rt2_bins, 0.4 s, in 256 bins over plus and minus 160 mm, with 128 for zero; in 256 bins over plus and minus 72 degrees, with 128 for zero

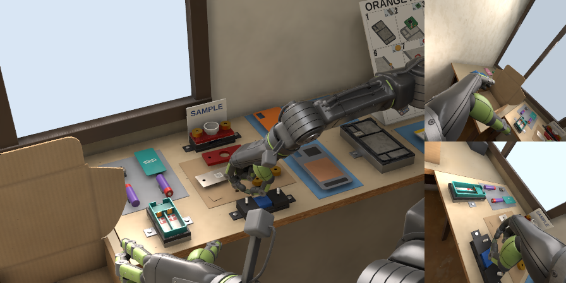R 523 20 30, 2 1 -100, 96 30 2, 3, tips 18 34 106, 19 58 108, 7 44 65, -10 42 58, -22 41 52. L 275 405 290, 76 -53 -38, -60 -79 -9, 96, tips 15 12 123, 21 -106 124, 4 -106 125, -13 -107 122, -28 -104 102. Base. Camera -271 795 900, 63 -54 -56, -67 -74 -4

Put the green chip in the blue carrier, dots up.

0 118 122 125 128 128 100 255 128 128 128 128 128 128 128 128 128 128 128 128 128 128 128 128 128 128 128 128 128 0 128 128 128 128 128 128 128 128 128 128 128 128 128 128 128 128 128 128
